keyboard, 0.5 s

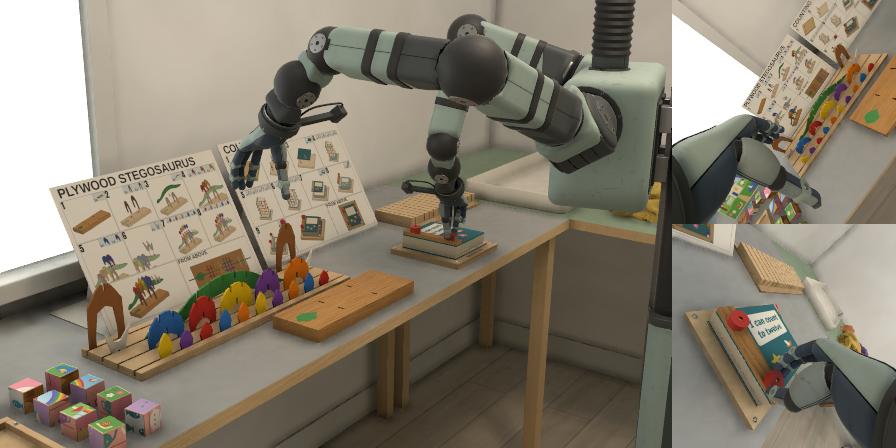R 258 623 1946, 1 100 0, 40 0 92, 17, tips 11 23 104, 21 52 105, 6 54 105, -8 36 47. L -113 369 1391, 0 100 -1, 68 -1 -73, 81, tips 13 10 103, 18 -89 104, 3 -89 105, -11 -90 102. Base. Camera 694, 0 30 96, 100 0 0

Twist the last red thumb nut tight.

R> e4 x15 thumb 1 0 0
